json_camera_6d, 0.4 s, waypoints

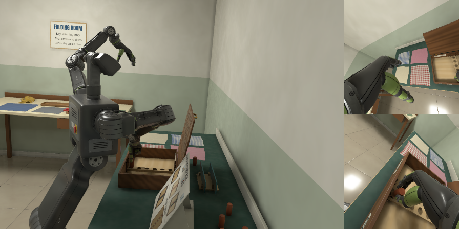R -246 273 1818, -9 98 19, 0 -20 98, 17, tips 15 31 124, 24 62 125, 6 64 125, -10 43 56, -22 42 51. L -301 -326 1920, -6 97 23, -88 5 -48, 96, tips 15 12 123, 21 -106 124, 4 -106 125, -13 -107 122, -28 -104 102. Base. Camera 777, 6 -97 -23
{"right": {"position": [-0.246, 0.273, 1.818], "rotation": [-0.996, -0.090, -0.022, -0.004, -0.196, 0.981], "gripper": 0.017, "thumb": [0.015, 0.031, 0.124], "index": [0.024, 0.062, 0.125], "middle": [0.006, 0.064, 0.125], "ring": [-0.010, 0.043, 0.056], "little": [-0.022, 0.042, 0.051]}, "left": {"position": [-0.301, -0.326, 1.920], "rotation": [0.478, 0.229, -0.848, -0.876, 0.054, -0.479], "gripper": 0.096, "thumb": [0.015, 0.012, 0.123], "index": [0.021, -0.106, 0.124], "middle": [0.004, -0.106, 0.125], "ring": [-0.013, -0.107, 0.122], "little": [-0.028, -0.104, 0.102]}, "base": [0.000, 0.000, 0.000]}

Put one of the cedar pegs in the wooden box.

{"right": {"position": [-0.246, 0.281, 1.820], "rotation": [-0.996, -0.092, -0.022, -0.003, -0.196, 0.981], "gripper": 0.002, "thumb": [0.018, 0.054, 0.115], "index": [0.022, 0.049, 0.121], "middle": [0.005, 0.052, 0.120], "ring": [-0.010, 0.043, 0.056], "little": [-0.021, 0.042, 0.051]}, "left": {"position": [-0.301, -0.326, 1.919], "rotation": [0.478, 0.228, -0.848, -0.876, 0.054, -0.479], "gripper": 0.096, "thumb": [0.015, 0.012, 0.123], "index": [0.021, -0.106, 0.124], "middle": [0.004, -0.106, 0.125], "ring": [-0.013, -0.107, 0.122], "little": [-0.028, -0.104, 0.102]}, "base": [0.000, 0.000, 0.000]}
